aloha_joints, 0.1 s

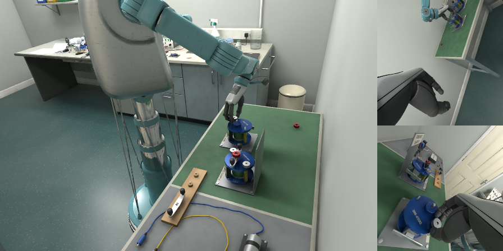R joints 53 35 -83 78 77 -103 -157, 339 -276 100, 0 0 -100, -93 -37 0, 25, tips 15 27 124, 23 67 125, 6 67 125. L joints 44 67 -64 104 73 -35 -39, 459 297 210, 31 14 -94, -42 91 0, 11, tips 16 -28 124, 16 -65 125, 6 -43 74. Torso joints 491. Base. Camera -105 -1093 656, 24 81 -53, 94 -33 -9
[0.767, 1.163, -1.121, 1.822, 1.279, -0.616, -0.676, 0.11, 0.016, -0.028, 0.124, 0.016, -0.065, 0.125, 0.006, -0.043, 0.074, 0.923, 0.611, -1.453, 1.356, 1.340, -1.789, -2.732, 0.26, 0.015, 0.027, 0.124, 0.023, 0.067, 0.125, 0.006, 0.067, 0.125, 0.491, 0.000, 0.000, 0.000]

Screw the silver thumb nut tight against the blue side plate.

[0.767, 1.163, -1.121, 1.823, 1.278, -0.616, -0.675, 0.11, 0.016, -0.028, 0.124, 0.015, -0.065, 0.125, 0.006, -0.043, 0.074, 0.920, 0.610, -1.450, 1.350, 1.341, -1.786, -2.730, 0.17, 0.016, 0.030, 0.124, 0.023, 0.063, 0.126, 0.006, 0.065, 0.125, 0.491, 0.000, 0.000, 0.000]
